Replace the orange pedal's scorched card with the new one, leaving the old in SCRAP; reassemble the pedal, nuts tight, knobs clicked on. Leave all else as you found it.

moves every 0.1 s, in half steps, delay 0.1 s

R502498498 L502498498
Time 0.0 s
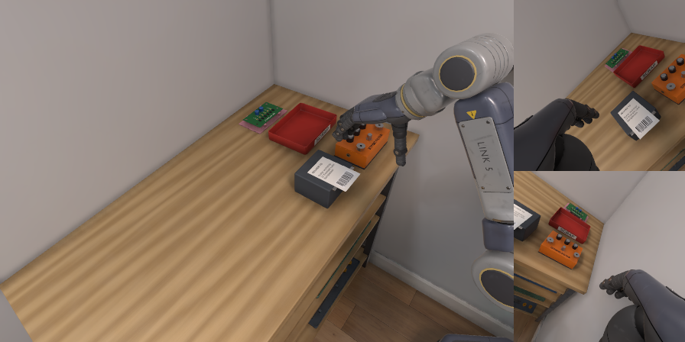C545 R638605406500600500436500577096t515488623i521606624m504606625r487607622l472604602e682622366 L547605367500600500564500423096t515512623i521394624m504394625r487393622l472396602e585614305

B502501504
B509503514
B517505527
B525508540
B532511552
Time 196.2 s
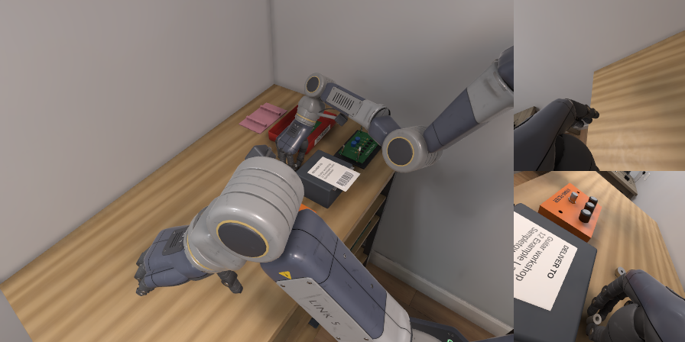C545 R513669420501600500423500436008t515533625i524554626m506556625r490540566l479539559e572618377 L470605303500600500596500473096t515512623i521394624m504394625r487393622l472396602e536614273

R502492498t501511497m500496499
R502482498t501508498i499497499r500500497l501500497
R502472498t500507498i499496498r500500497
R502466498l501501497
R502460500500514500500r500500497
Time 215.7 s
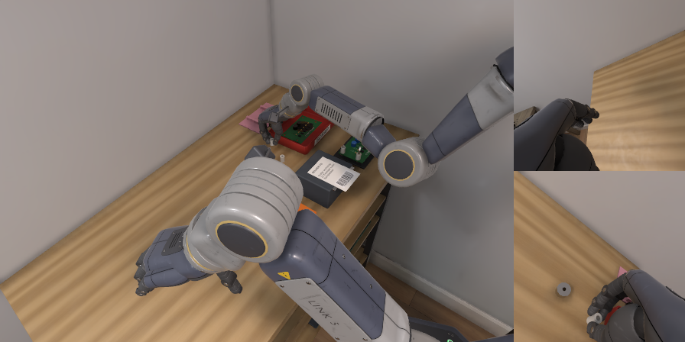C545 R499659442500600500424500565005t515535624i524554625m507555625r490540561l479540555e568617366 L469605303500600500596500473096t515512623i521394624m504394625r487393622l472396602e536614273

R601492517500498500500t501512496m499493497r500501497l500500498
R599494517t501513496i498494498l500501498
R599494519t501512496
R599494519t501508498i499496499m499495498r499501499l500501499
R599496517l500501499
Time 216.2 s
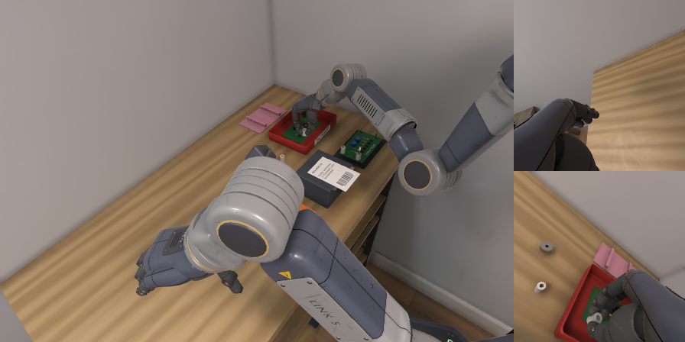C545 R525656447500600500423500564005t515536624i524555626m507555625r490541557l479540552e579624365 L470605303500600500596500473096t515512623i521394624m504394625r487393622l472396602e536614273

R599496517500498500500i499495498r500501499
R599496517r500501499
R599494517
R597494517
R592496516
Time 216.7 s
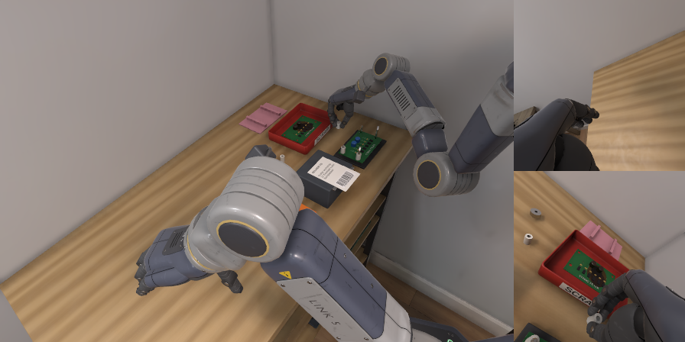C545 R552655452500600500423500564005t515535625i524554625m506555625r490542556l478541551e587626366 L470605303500600500596500473096t515512623i521394624m504394625r487393622l472396602e536614273

R574496512
R553496506
R529496503e493496507
Rt500509498
hold
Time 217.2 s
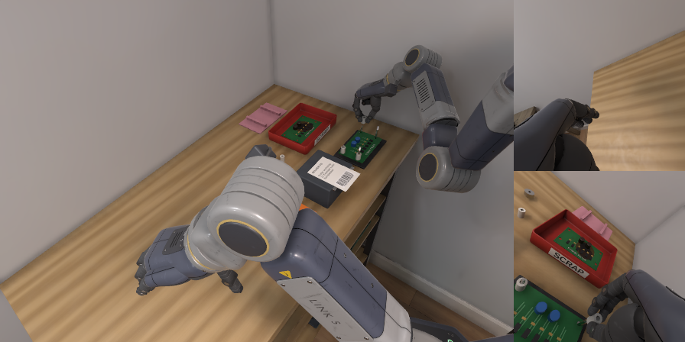C545 R570655455500600500423500564005t515535625i524554625m506555625r490542556l478541551e588626368 L470605303500600500596500473096t515512623i521394624m504394625r487393622l472396602e536614273

hold
hold
hold
hold
R500502498
R498506498
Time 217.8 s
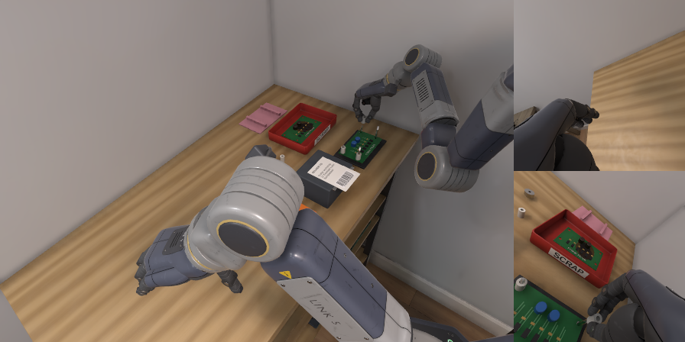C545 R570655455500600500423500564005t515535625i524554625m506555625r490542556l478541551e588626368 L470605303500600500596500473096t515512623i521394624m504394625r487393622l472396602e536614273

R500514498
R502520498
R502518498
R502512498
hold
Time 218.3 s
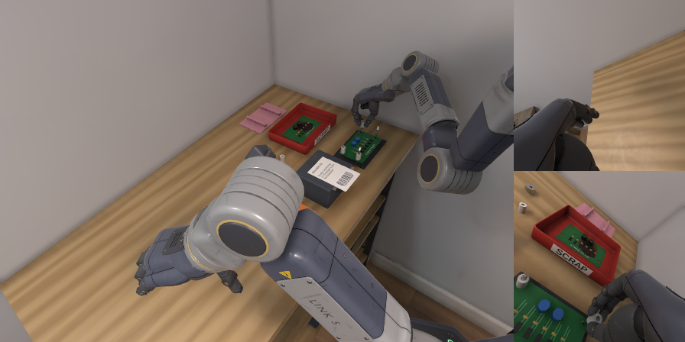C545 R569659455500600500423500564005t515535625i524554625m506555625r490542556l478541551e589627367 L470605303500600500596500473096t515512623i521394624m504394625r487393622l472396602e536614273

hold
hold
R502510498
R502520498
R502522498
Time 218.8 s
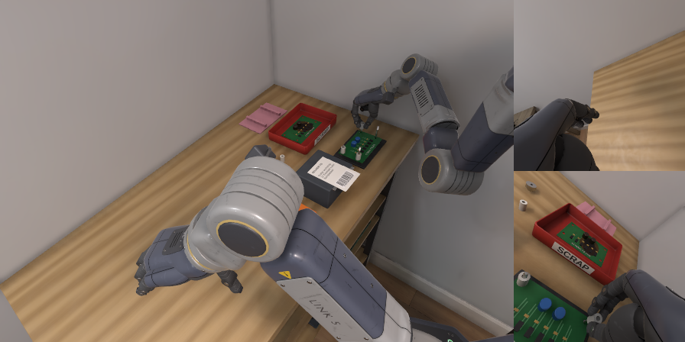C545 R569661455500600500423500564005t515535625i524554625m506555626r490542556l478541551e590627367 L470605303500600500596500473096t515512623i521394624m504394625r487393622l472396602e536614273

R502520498t499509497
R502514498
hold
hold
Rt500507498i499497499m500496498
Rt500502499i500499499m500499499
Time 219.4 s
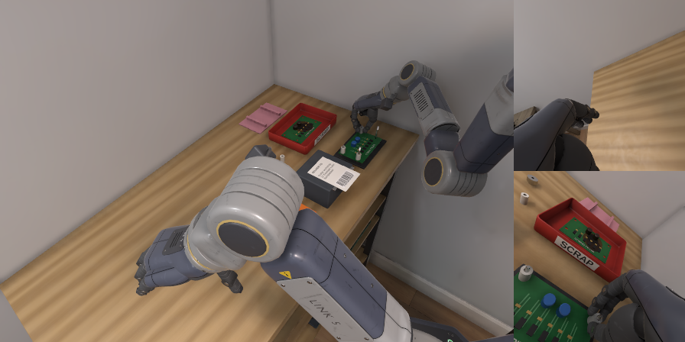C545 R569665455500600500423500564005t514535625i524555625m506555626r490542556l478541551e591627366 L470605303500600500596500473096t515512623i521394624m504394625r487393622l472396602e536614273

Rt500499500i500501500m500501500
R502496500t500498500i500502500m500502500
R502488500t500497500i500503500m500503500
R502478498t500496500i500504500m500504500
R502468498t500494500i500509500m500509500r500500503l500500503
R496460496t501496500m500507500r500499504l500499503
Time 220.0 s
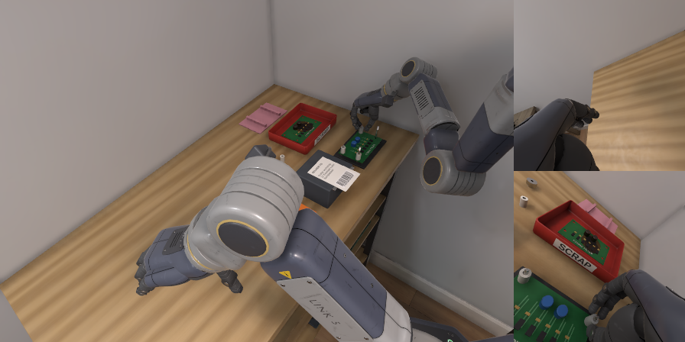C545 R569662455500600500423500564014t514531625i524559625m506560626r490542556l478541551e591627366 L470605303500600500596500473096t515512623i521394624m504394625r487393622l472396602e536614273

R472456487r500500505l501498506
R445460478r500499505
R422478469r500500503l500500503
R409494464r500500502l500500502
R407504462r500500502
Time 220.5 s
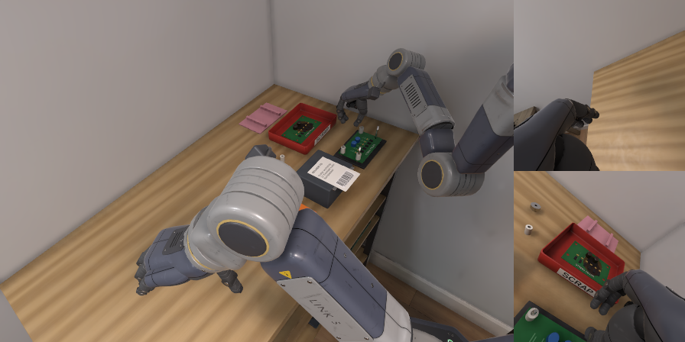C545 R556654450500600500423500564024t515528625i524566625m506566626r490541563l478540558e589627365 L470605303500600500596500473096t515512623i521394624m504394625r487393622l472396602e536614273

R407506462
R405508463r500499501l501500501e482496486
R405506465r500499501
R405506463l500500501
R405506463
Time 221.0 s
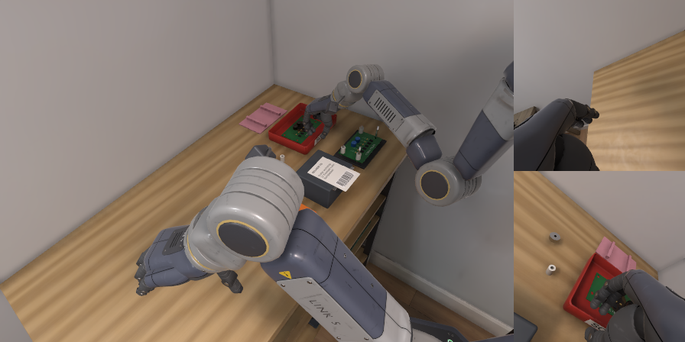C545 R529656440500600500423500564024t515527625i524566625m506566626r490541566l479539559e586626361 L470605303500600500596500473096t515512623i521394624m504394625r487393622l472396602e536614273

R407510464500502500500
R413512466
R435514473
R456516481502500502500
R479510490
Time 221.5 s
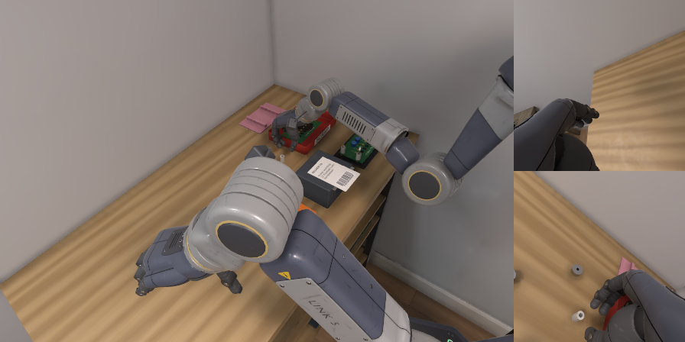C545 R507659432500600500424500565024t515527625i524566625m506566626r490540566l478539560e578623360 L469605303500600500596500473096t515512623i521394624m504394625r487393622l472396602e536614273

hold
hold
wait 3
R504498500
hold
hold
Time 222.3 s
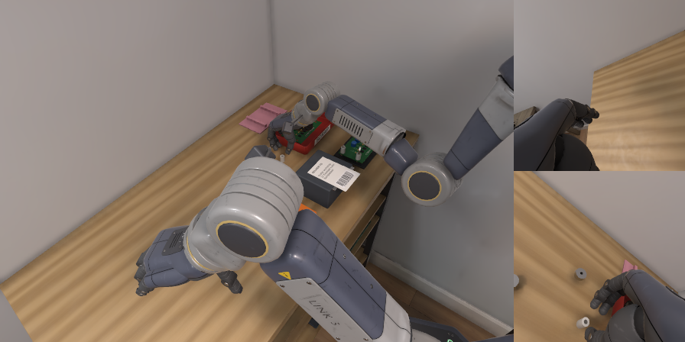C545 R505660432500600500424499564024t515527625i524566625m506566626r490540566l478539560e578623360 L470605303500600500596500473096t515512623i521394624m504394625r487393622l472396602e536614273

hold
R502518498
R500536498498500500500
R500536498
R502524498500500500500
R502516498
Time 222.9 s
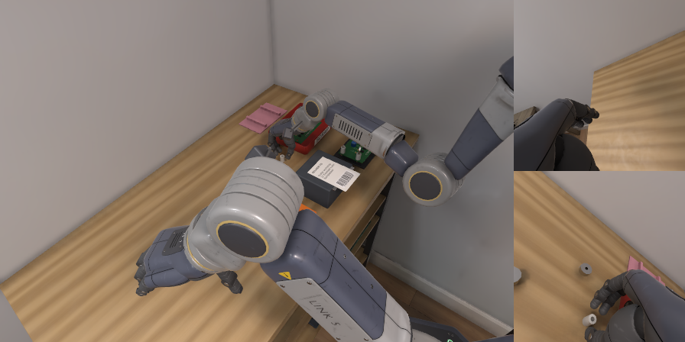C545 R505666432500600499424500564024t515527625i524566625m506566626r490540566l478539560e578623360 L470605303500600500596500473096t515512623i521394624m504394625r487393622l472396602e536614273

R502510498
R502504500
hold
hold
hold
hold
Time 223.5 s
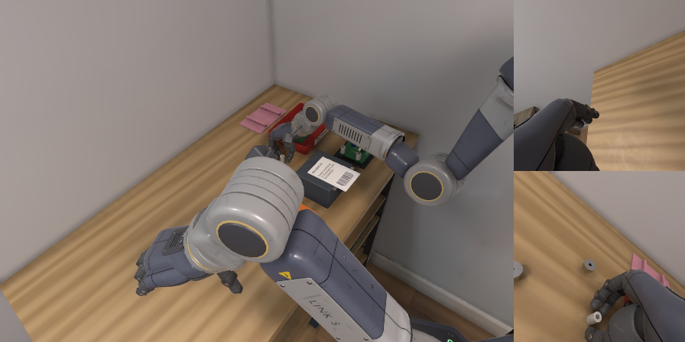C545 R505669432500600500424500564024t515527625i524566625m506566626r490540566l478539560e579624360 L470605303500600500596500473096t515512623i521394624m504394625r487393622l472396602e536614273

R502498498
R500498498
hold
R502498498
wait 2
Rt500506500i500495500m500494500
hold
Rt500506500i500495500m500494500
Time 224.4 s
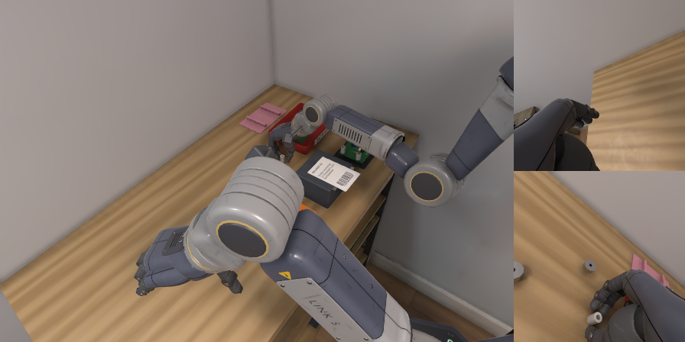C545 R505669431500600500424500564018t515530625i524563625m506563626r490540566l478539560e579624360 L470605303500600500596500473096t515512623i521394624m504394625r487393622l472396602e536614273

Rt500506500i500495500m500494500
Rt500506500i500495500m500494500
Rt500506500i500494500m500494500
Rt500501499i499494500m500499499
Rt500506498i499498499m500497498
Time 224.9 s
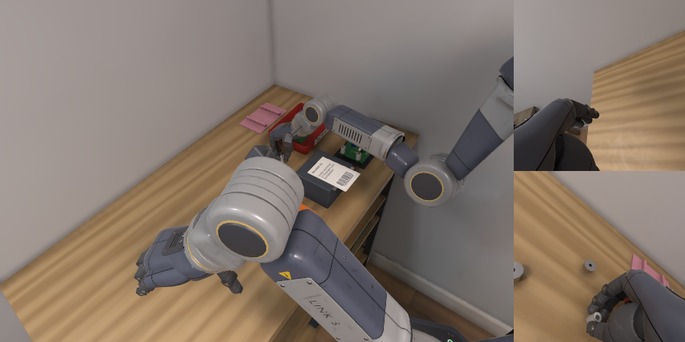C545 R505669431500600500424500564006t515536626i525557626m506556627r490540566l478539560e579624360 L470605303500600500596500473096t515512623i521394624m504394625r487393622l472396602e536614273

Rt501511496i499498498m500495497r500500498l501500498
Rt501513496i499498498r500500497
R502490500t501511497i499496499r500500497l501500497
R502482498r500500497
R500472498t500509497i499495498r500500497l500500498
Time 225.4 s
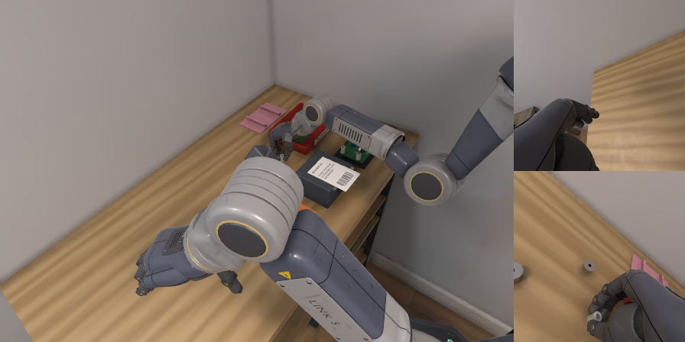C545 R505668431500600500424500564005t516537625i524557626m506556626r490540563l479539557e579624360 L470605303500600500596500473096t515512623i521394624m504394625r487393622l472396602e536614273

R504466500r500500497l500500498
R525456505
R549450508r500501497l501501498
R576460513e524510495
R591474518t500511496m500494497l500501498
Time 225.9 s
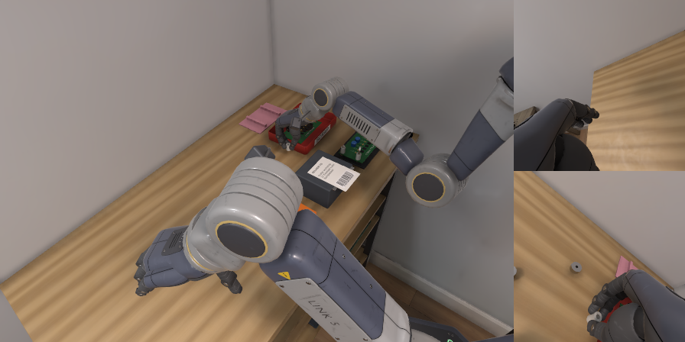C545 R512657433500600500424500564005t516537625i524557625m506556626r490541559l479540554e580624360 L469605303500600500596500473096t515512623i521394624m504394625r487393622l472396602e536614273

R597484519t500512496i499494498m500493497r499501498l500500498
R599490521t500513496l500501498
R599492521t500511497i499495499l500501499
R597490519r500501499
R597490519i498495498r500502499
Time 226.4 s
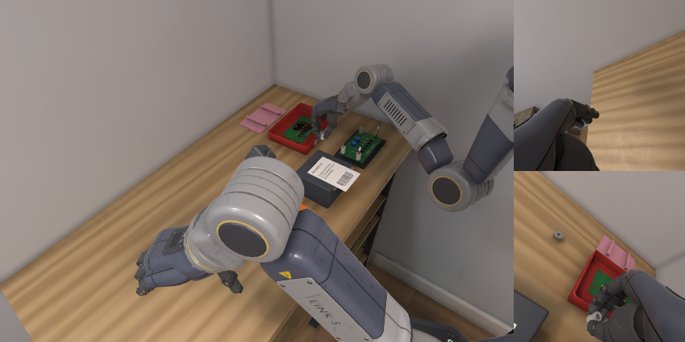C545 R538653438500600500423500564004t515537625i525557626m507556626r490542556l478542551e592628359 L470605303500600500596500473096t515512623i521394624m504394625r487393622l472396602e536614273

R597490519
R599490519
R597490519500498500500
R595492519
R591492518
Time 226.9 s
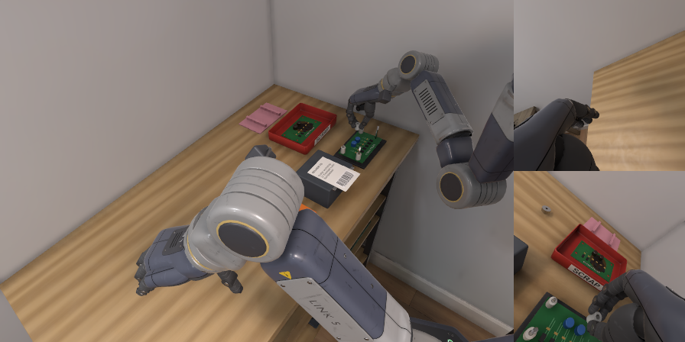C545 R562651443500600500423500564005t515537625i524557625m507556626r490543556l478542551e597629359 L470605303500600500596500473096t515512623i521394624m504394625r487393622l472396602e536614273

R574492514
R551494508
R527496505
hold
hold
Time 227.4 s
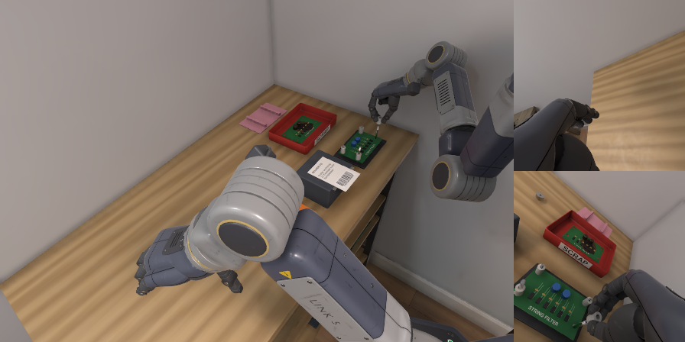C545 R579650447499600500423500564005t515537625i524557625m507556626r490543556l478542551e595628363 L470605303500600500596500473096t515512623i521394624m504394625r487393622l472396602e536614273

hold
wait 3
R504504498
R504510500
R502516500
R502520498
